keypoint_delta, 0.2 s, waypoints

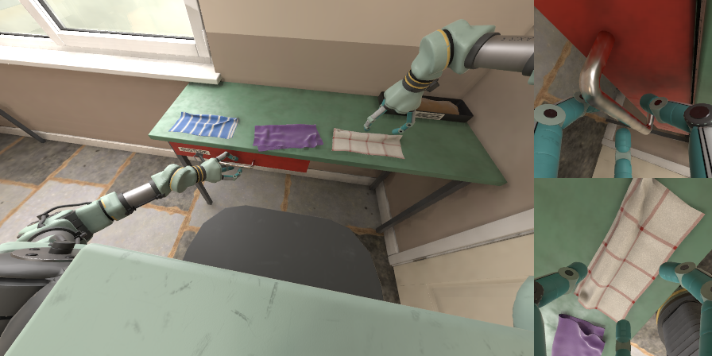R 383 393 484, 4 98 20, -17 21 -96, 84, tips 0 -49 147, 43 25 147, -43 25 147. L -134 590 453, 65 48 58, 10 -82 57, 41, tips 0 29 147, 25 -14 147, -25 -14 147. Base. Head 10 56. Camera 1243, 0 83 55, 100 0 0

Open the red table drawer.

R500500500501499504499500496t500500500i500500500m500500500 L501500500499503497500496502t500497500i498501500m502501500 B500500500
